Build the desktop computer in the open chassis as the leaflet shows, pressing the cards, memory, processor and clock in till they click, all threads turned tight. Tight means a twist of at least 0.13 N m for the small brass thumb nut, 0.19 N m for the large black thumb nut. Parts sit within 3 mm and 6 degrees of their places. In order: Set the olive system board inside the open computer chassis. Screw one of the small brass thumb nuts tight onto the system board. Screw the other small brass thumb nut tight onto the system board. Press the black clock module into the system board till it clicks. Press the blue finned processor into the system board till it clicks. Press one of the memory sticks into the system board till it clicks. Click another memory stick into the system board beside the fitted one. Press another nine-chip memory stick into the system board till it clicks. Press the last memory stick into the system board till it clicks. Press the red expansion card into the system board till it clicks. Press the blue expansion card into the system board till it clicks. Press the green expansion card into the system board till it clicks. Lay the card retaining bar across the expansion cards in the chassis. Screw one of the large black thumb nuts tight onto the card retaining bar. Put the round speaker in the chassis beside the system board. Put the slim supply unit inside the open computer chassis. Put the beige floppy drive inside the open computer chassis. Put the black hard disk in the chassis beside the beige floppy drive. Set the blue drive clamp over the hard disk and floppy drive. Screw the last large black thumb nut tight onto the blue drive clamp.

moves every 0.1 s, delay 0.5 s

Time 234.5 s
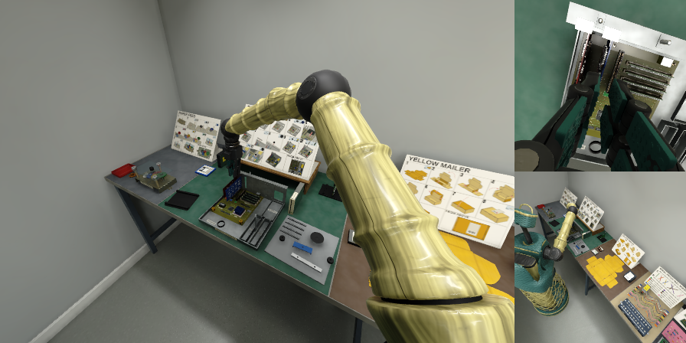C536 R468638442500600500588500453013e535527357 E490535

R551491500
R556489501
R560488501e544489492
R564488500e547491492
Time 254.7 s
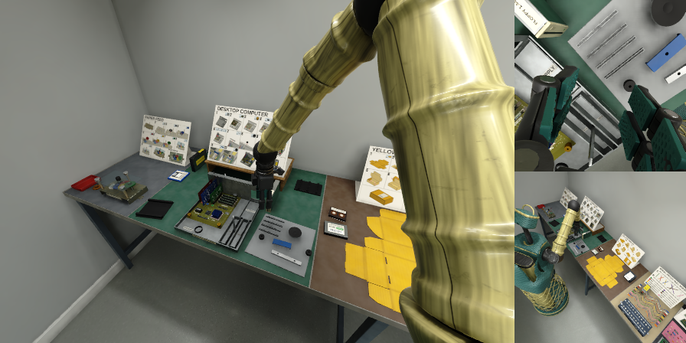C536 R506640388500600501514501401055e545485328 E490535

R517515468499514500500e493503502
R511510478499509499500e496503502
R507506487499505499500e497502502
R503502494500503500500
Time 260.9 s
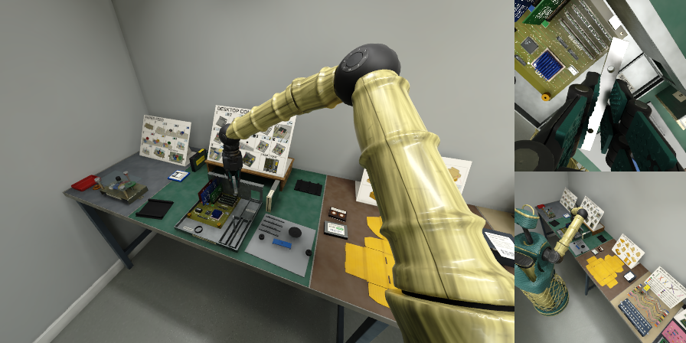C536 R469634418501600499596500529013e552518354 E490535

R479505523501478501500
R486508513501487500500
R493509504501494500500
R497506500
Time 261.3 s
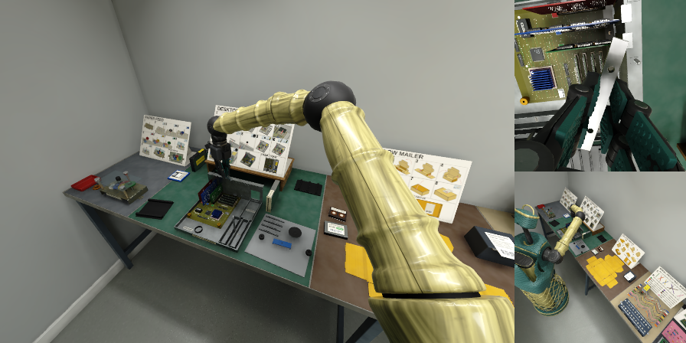C536 R454633436501600499565501576013e539536361 E490535

hold
hold
hold
R500500500
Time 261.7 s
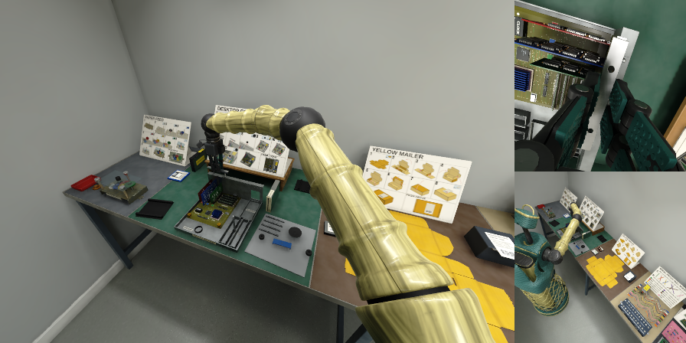C536 R446636446500600498536501593013e527549362 E490535

R501501501
R501503504
R502505507501500500500
R503507509
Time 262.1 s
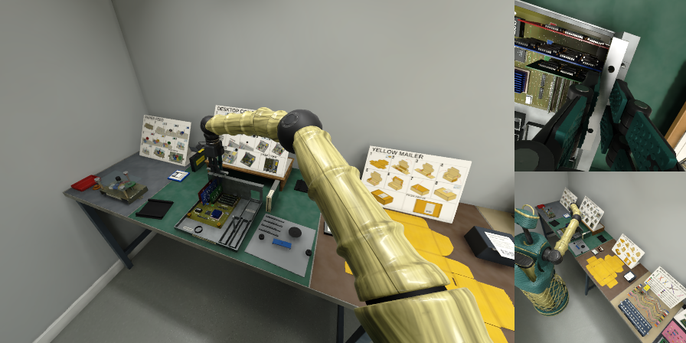C536 R445637446500600499534501594013e526550363 E490535

R503508508501501500500
R502509504
R501509501
R500509500
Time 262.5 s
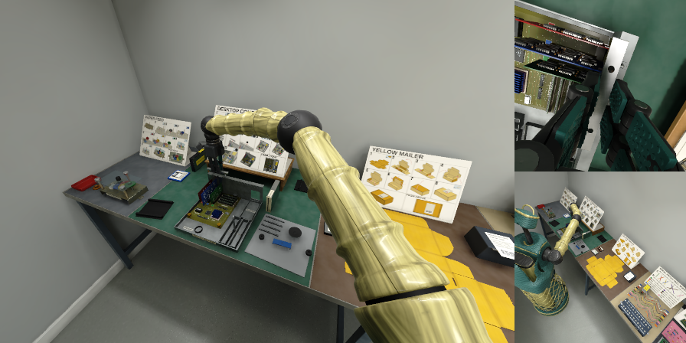C536 R445638447500600499534501594013e525551363 E490535

R500509500
R500508500
R500505499
R499502499
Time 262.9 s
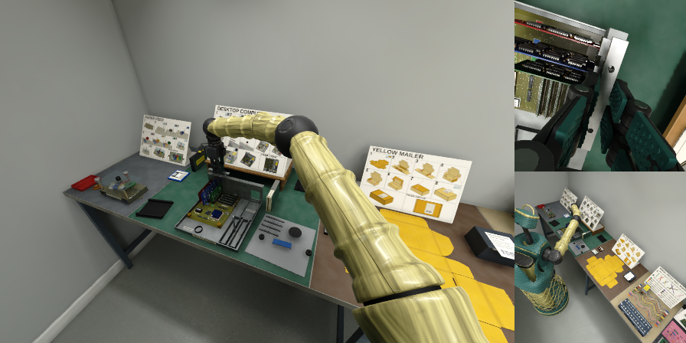C536 R446642450500600500535500594013e524554363 E490535

hold
hold
R500501500500500500510
R500499500500500500509
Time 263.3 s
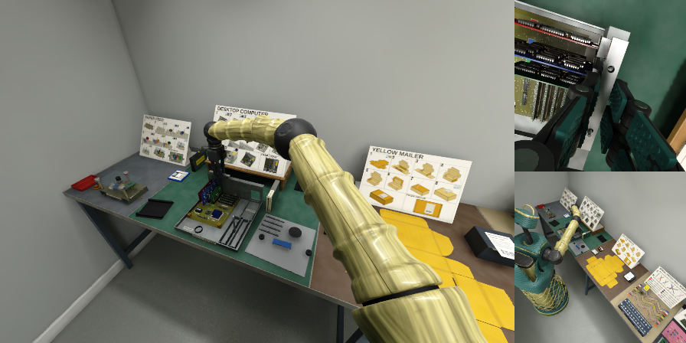C536 R446645450500600500535500594013e524556363 E490535

R500495499
R499488499e502497501
R500478500
R501473500
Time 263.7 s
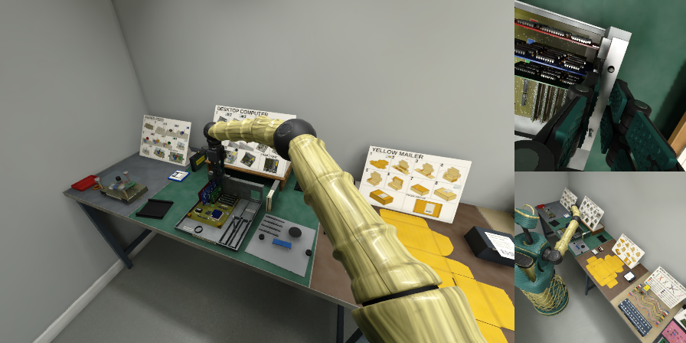C536 R446646450500600500535500594013e523556363 E490535

R500476500
R499484499
R499493500
hold
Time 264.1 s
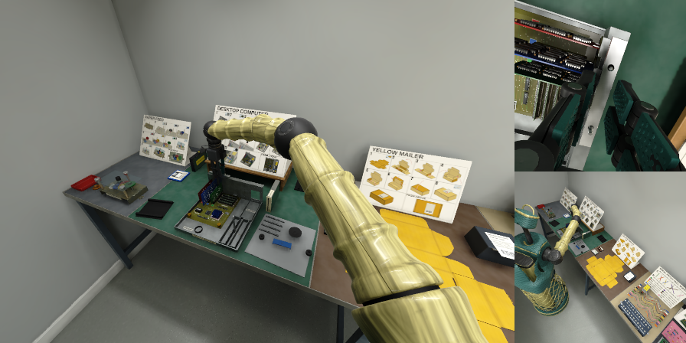C536 R446643450500600500535500594022e524555363 E490535

hold
R500499499
R501499498500500500533
R503500496
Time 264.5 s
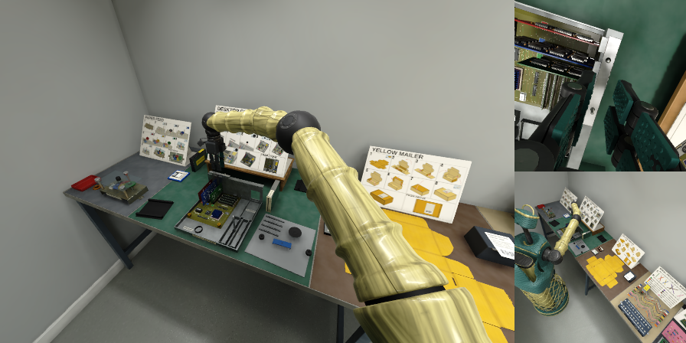C536 R446634450500600501535499594022e525550363 E490535

R507500491
R513500482
R519500473500501500500e534477500
R527500464e544471497
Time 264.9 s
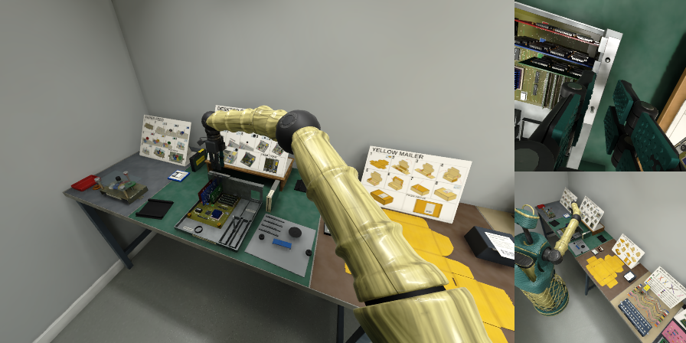C536 R446633450500600500535500594022e525550362 E490535

R532501456499501500500e549467493
R536502451499502500500e550467490
R537503448499502500500e548469488
R538504447499502500500e546471486
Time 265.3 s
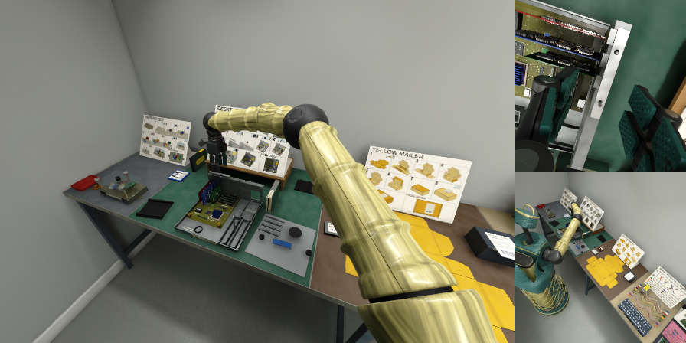C536 R449634446500600501535499594055e531545362 E490535

R537505447e543475485
R537506447499501499500e540478484
R537506448499502499500e537479483
R538510449e535482483
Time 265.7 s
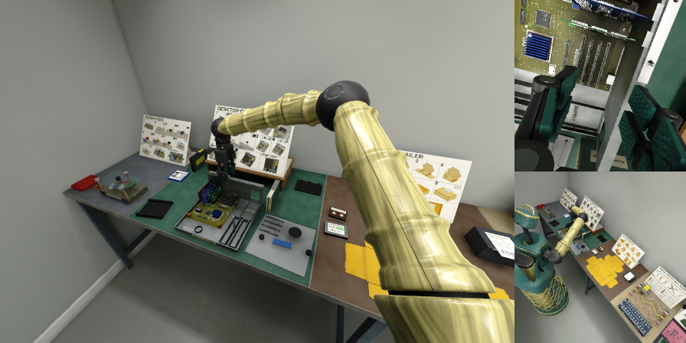C536 R463634428500600501537499593055e551531360 E490535

R537515450498502500500e531487485
R533524454e524494490
R528530461499502499500e516499495
R521531470e508503499
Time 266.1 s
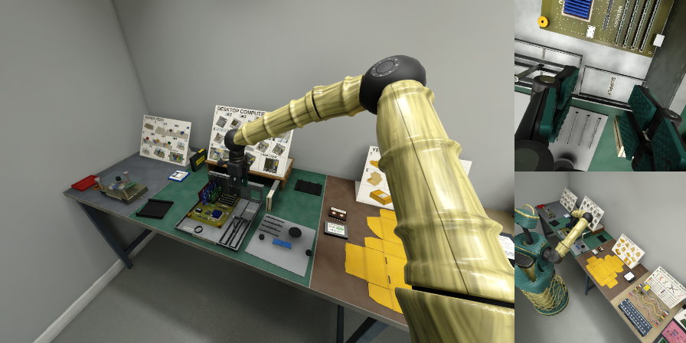C536 R479636406500600501539499592055e570519353 E490535

R515527479499501500500e503505502
R510519487499501500500e501505503
R506512492e500504502
R502506496e499502501
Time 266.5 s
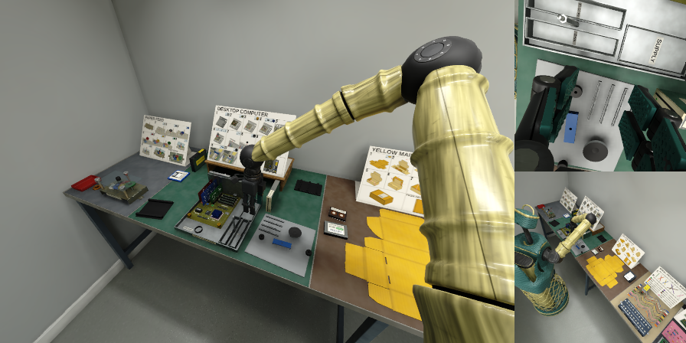C536 R495643385500600501542500591055e584513347 E490535

Re499501501
hold
hold
R499504500500500500482
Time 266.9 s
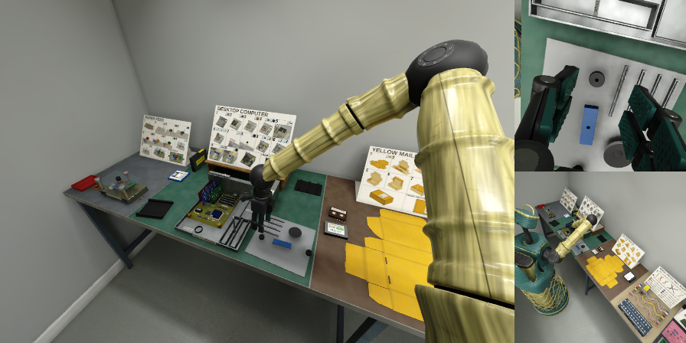C536 R503655375500600500543500590055e586514347 E490535

R499510500
R499518500
R499523500e490512509
R499523500501501500500e491513509
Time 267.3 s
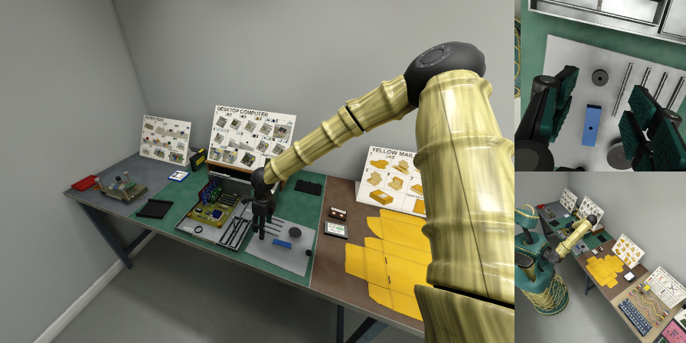C536 R503656374500600500543500590055e586515348 E490535

R499519500
R499516500
R499514499
R500512500
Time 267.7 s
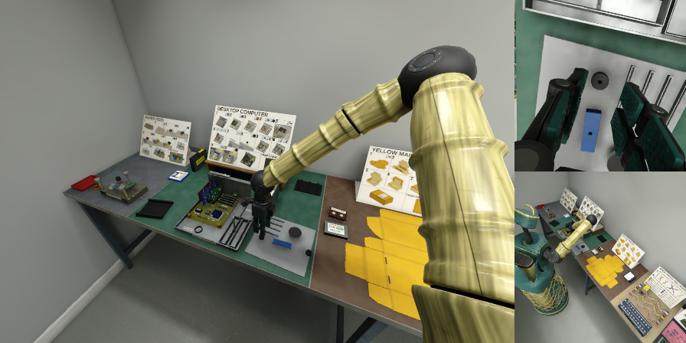C536 R503661374500600500543500590037e584517349 E490535

R500509500
R500505499
hold
hold
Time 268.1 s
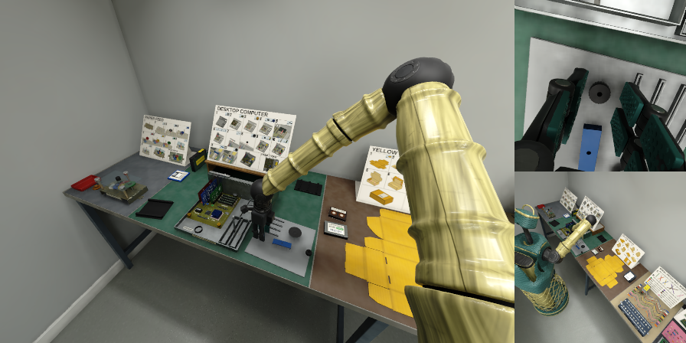C536 R503669374500600500544500590037e580522353 E490535

R500500500500500500481
hold
hold
hold
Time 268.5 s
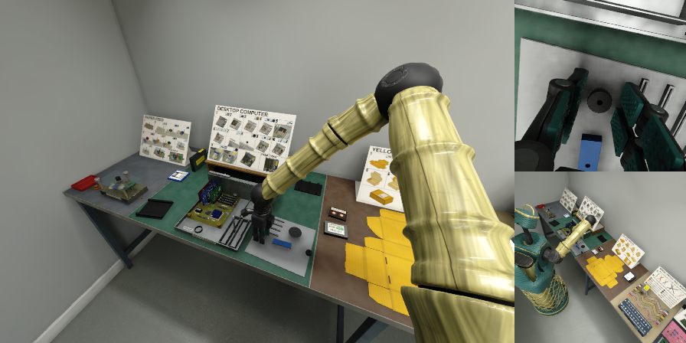C536 R503674374500600500544499590037e577523354 E490535

hold
hold
R499494500
R499487500e507495496
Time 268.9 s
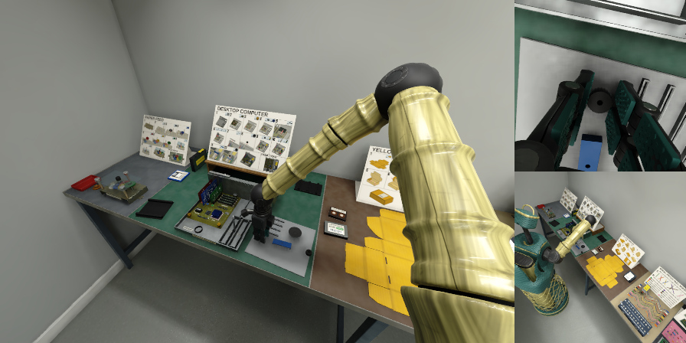C536 R503674374500600500544500590022e578524354 E490535

R500477499e512489492
R499468501500498500490e513485489
R493463512500488500500e513488490
R485464523500477500500e510499496
R479471533500469500500e504508503
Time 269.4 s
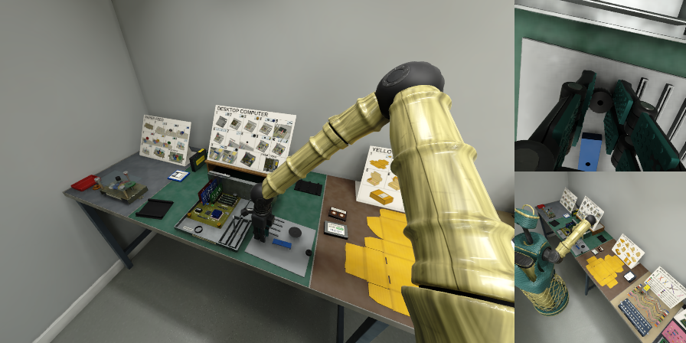C536 R503672374500600500544499590022e578523354 E490535

R475479539500464500500e497517510
R474482541500461500500e493520512
R474482540500461500500e490520512
R474481539501461500500e487519512
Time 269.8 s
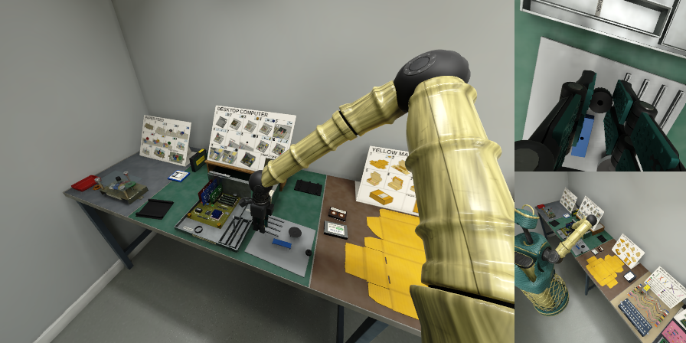C536 R501658377500600501533499594021e583518350 E490535

R474481540501461500500e485518512
R474482540501460500500e482519512
R474483540501460500500e479518511
R474483540501461501500e476519511
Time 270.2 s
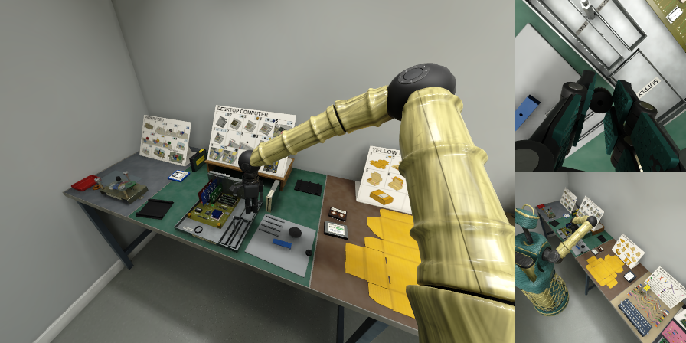C536 R490648393500600500479500598021e583524353 E490535

R473484540501461501500e473520511
R473487541501461500500e468521511
R473490542501461500500e464523511
R473494541501462500500e462525509
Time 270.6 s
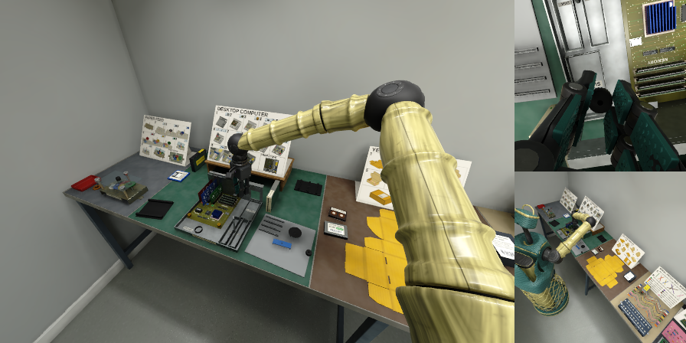C536 R478640411500600500428500569021e576532358 E490535

R474498538501464500500
R478500532501470500500
R483502526501476500500
R490507515501485500500
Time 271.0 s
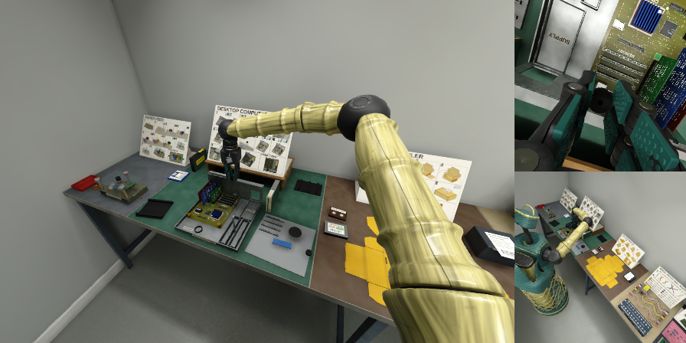C536 R467634429500600499401500517021e564541363 E490535

R496509506501494500500
R499507502
hold
hold
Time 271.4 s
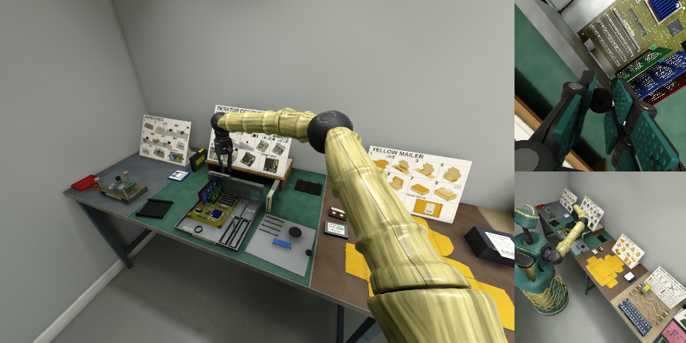C536 R457633444500600499405499468021e547552366 E490535

hold
R500503499501500500500
R500507498
R499510499
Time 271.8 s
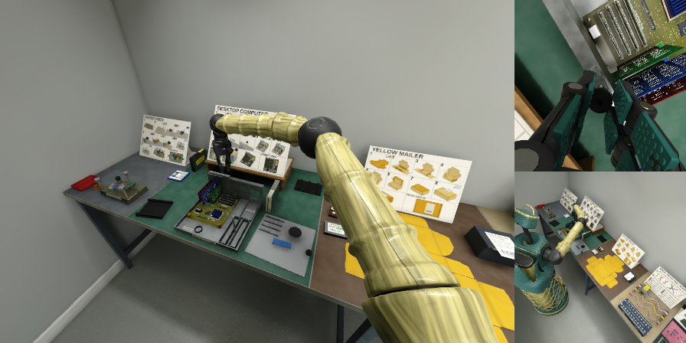C536 R455636447500600499409500459021e541556366 E490535

R499510500
R500510500e501509502
R500508499
R500508499
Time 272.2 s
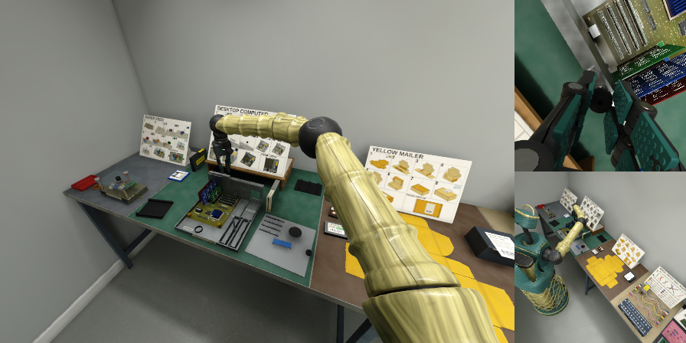C536 R455637447500600500409500460021e541556366 E490535

hold
hold
R499502499500521500500e490482496
R499502499500543500500
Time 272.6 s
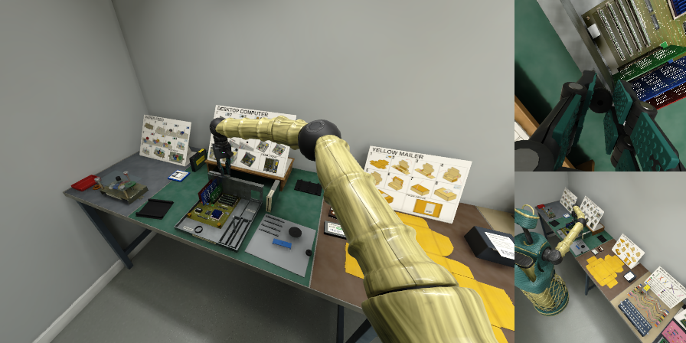C536 R455640447500600500409500459021e541558367 E490535

R499502499500552499500
R499502500500553500500
R499502500500553500500
R499502500500553499500e492495498
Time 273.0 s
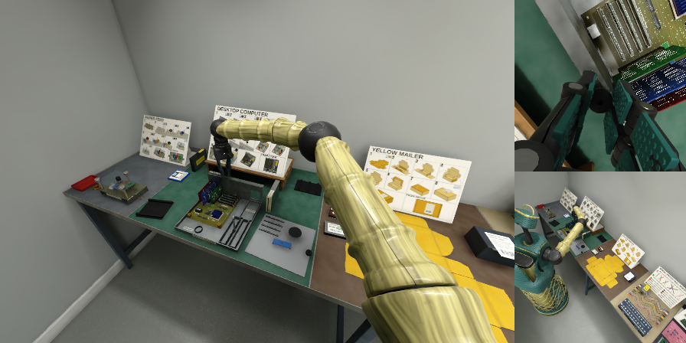C536 R455641447500600500407500463021e541559367 E490535

R499502499500553500500
R499502499499553500500
R499502499499553500500
R499502499499554500500e491494497
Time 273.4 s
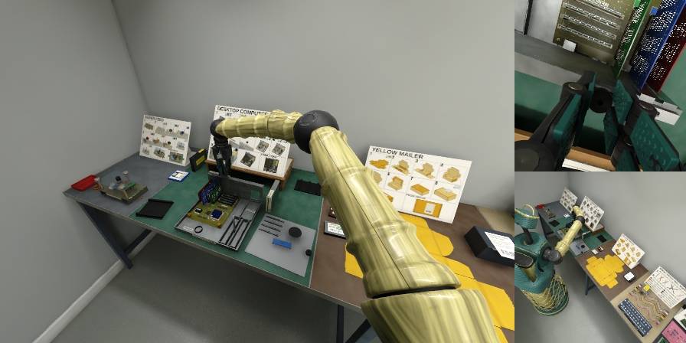C536 R454641447500600500408500538021e537551365 E490535

R499502499499555500500
R499502499499555500500
R499502499499555500500e490494497
R499502499499555500500
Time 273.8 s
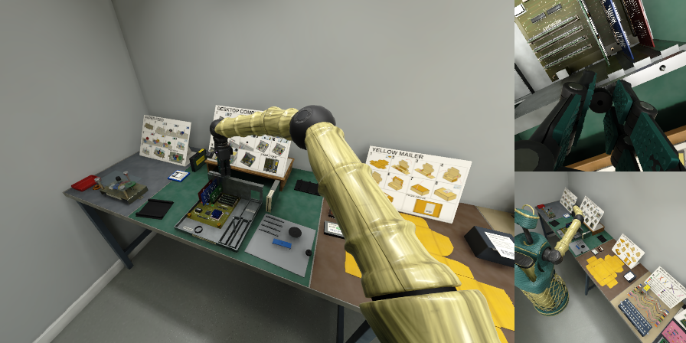C536 R455641447500600500462500593021e534548364 E490535

R499502499499555500500
R499502499499556500500
R499502499499556500500e489495496
R499502499499555500500
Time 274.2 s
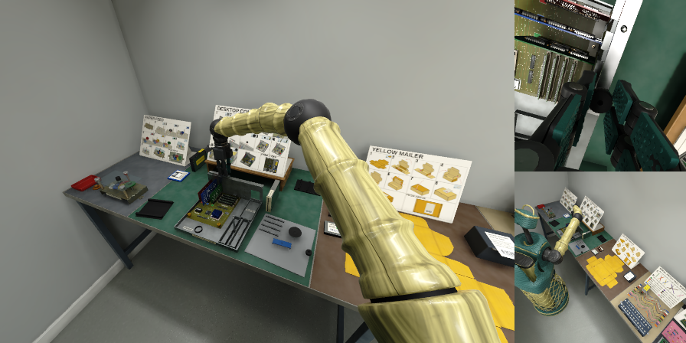C536 R455641447500600500542500591021e529543362 E490535

R499502499499555501500
R499502499499555501500
R499502499499555501500e488494494
R499502499500556501500
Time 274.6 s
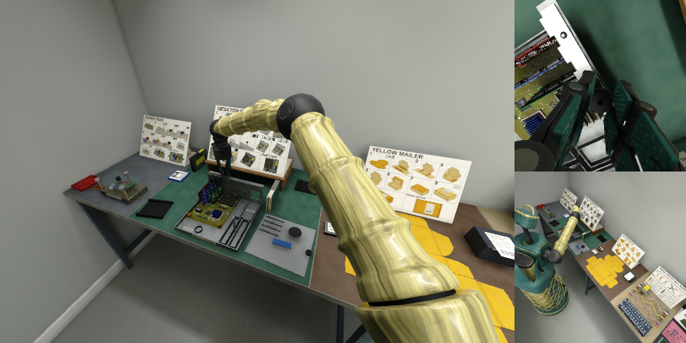C536 R455641447500600500595500530021e524540359 E490535

R499502499500558500500
R499502499500558500500e485495493
R498502499500558500500
R499502499500543500500
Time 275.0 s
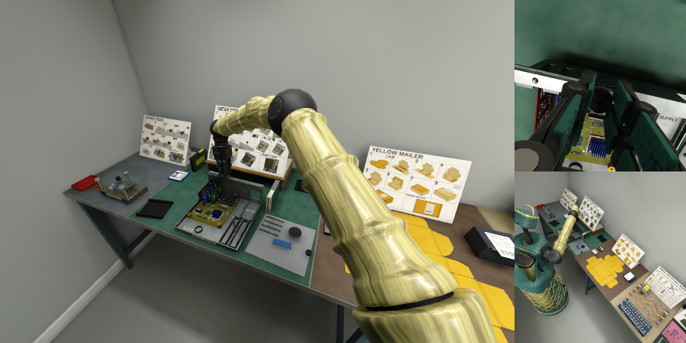C536 R455641447500600500587500451021e519536357 E490535

R499502499500520500500
hold
hold
R499502499500500500511
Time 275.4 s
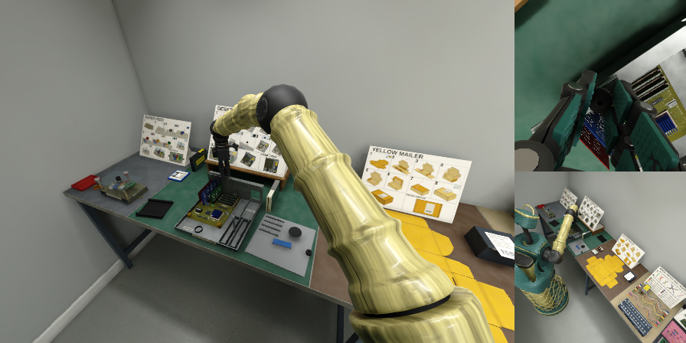C536 R455641447500600500520500402021e512534354 E490535

hold
hold
hold
R500499500500494501500
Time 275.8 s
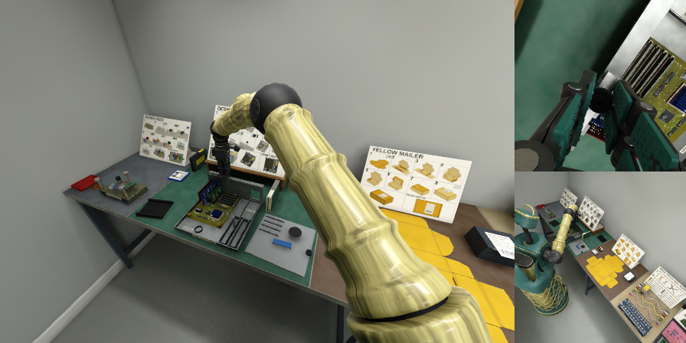C536 R455641447500600500491500400021e508533352 E490535

R500499500500473501500
R500500499500453500500
R500500500500444500500e519506509
R500499500500443500500
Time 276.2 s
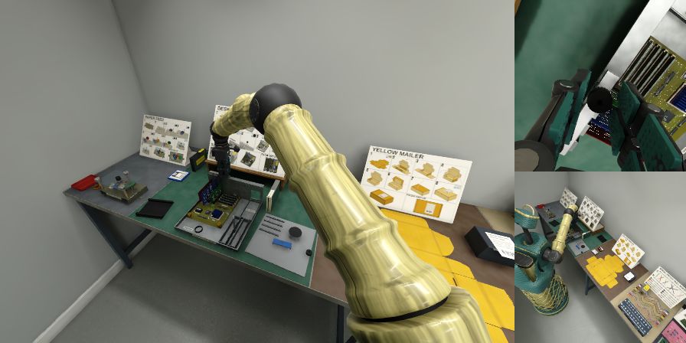C536 R455642447500600500491500400032e508533352 E490535

R500499500500444500500
R500501499500445500500
R500500500500445501500e517509508
R500499500500445501500
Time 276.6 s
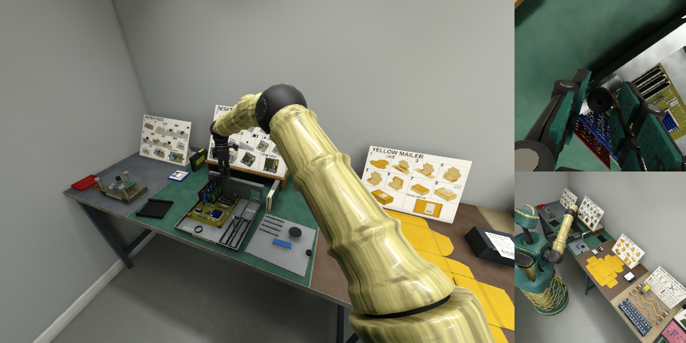C536 R455642447500600499539500408032e512533353 E490535

R501500500500445500500
R499500499500446500500e513510506
R499500500500446500500
R500500500500445500500
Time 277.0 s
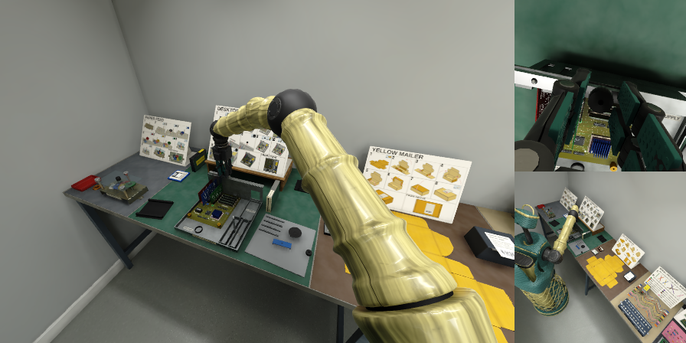C536 R455642447500600499595500468032e519537357 E490535

R500500500500445501500
R500499500500445501500e513509505
R500499499500446500500
R500500499500446500500
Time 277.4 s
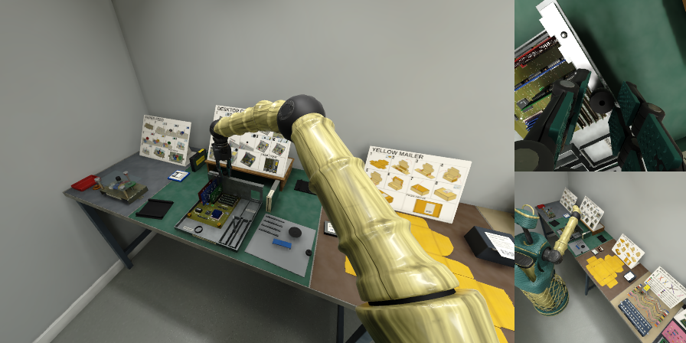C536 R455642447500600499588500548032e525540360 E490535

R500501500500446500500e510511504
R500500500500447500500
R500500500500447501500
R500500500500448501500
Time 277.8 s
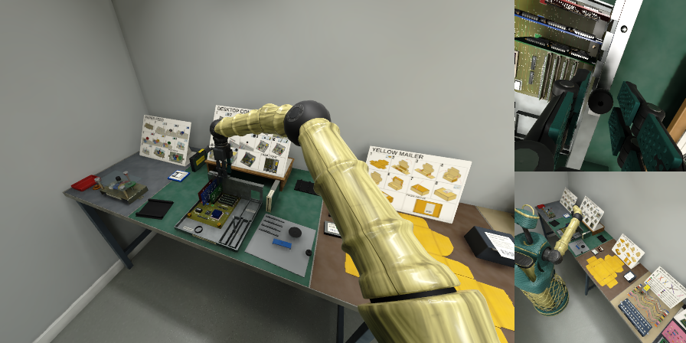C536 R455642447500600499523501597032e530544362 E490535

R499500499501448500500e510509503
R499499499501448500500
R500500500500448500500e510514504
R500500500500448500500e513520505
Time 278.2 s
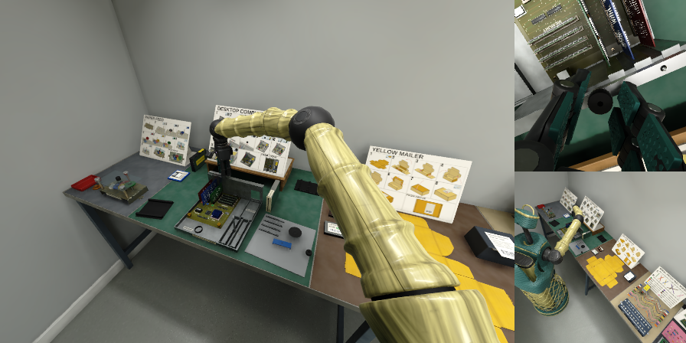C536 R455642447501600500446501584032e533548363 E490535

R500500500500448500468e516529506
R501500500500463500500e511523505
R501501500500485500500
hold
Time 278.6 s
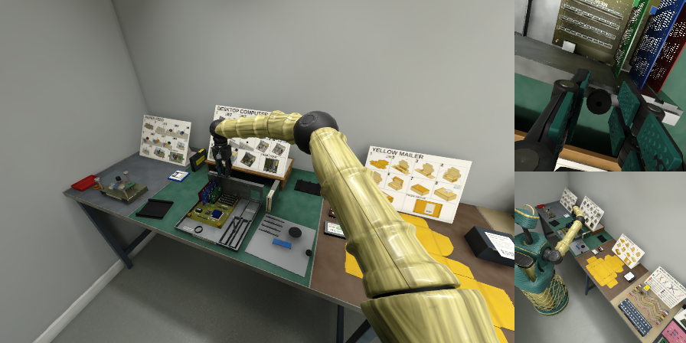C536 R455642447500600501402500520032e537552365 E490535

hold
hold
R499500499500522500500e490480496
R499500500500544500500e482468493
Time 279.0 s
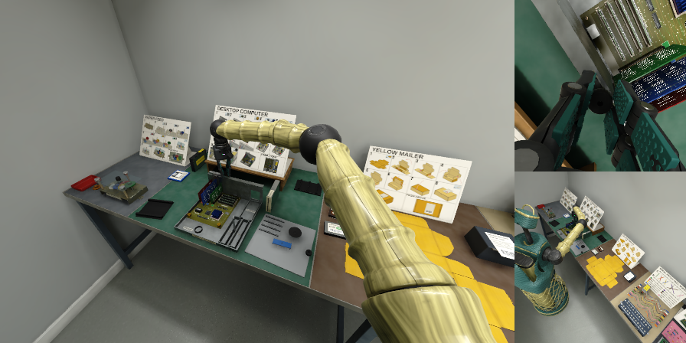C536 R455642447500600500409500459022e542561367 E490535

R499500500500552500500
R499499500500553500500
R500499500500553500500
R500499500500552500500e493492498
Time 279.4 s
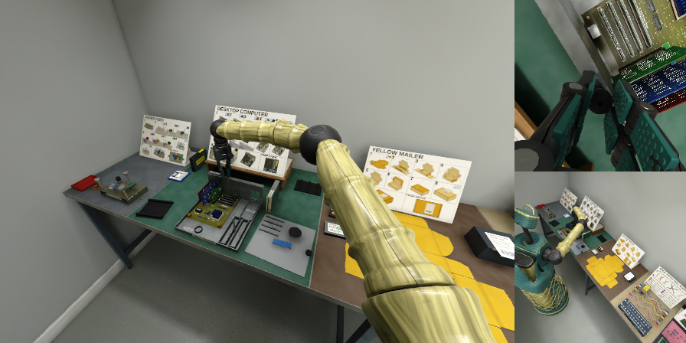C536 R455642447500600500407500463021e542562367 E490535

R499499500500552500500
R499499500500552500500
R500499499500553500500e491492498
R500499499500554500500
